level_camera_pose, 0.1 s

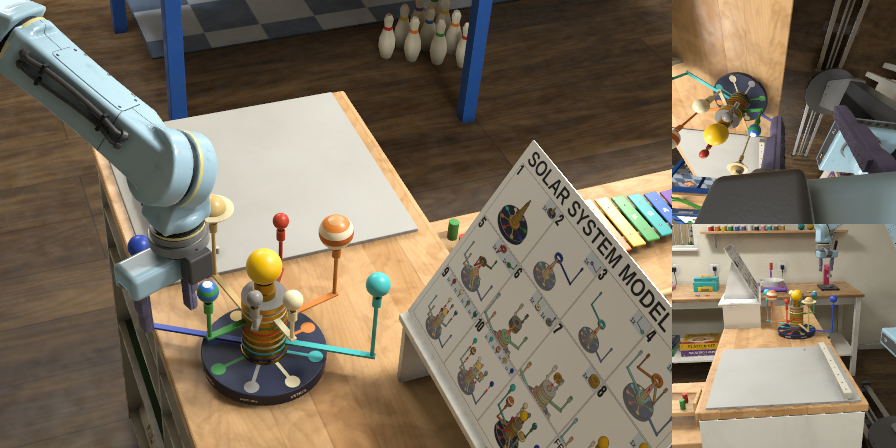R -139 949 944, 4 100 -5, -76 0 -65, 50. Base. Camera 1236, 3 66 75, 100 -4 0
R465737486504600495424500435050 B500500500

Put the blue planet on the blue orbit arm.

R468735477501600499424500435050
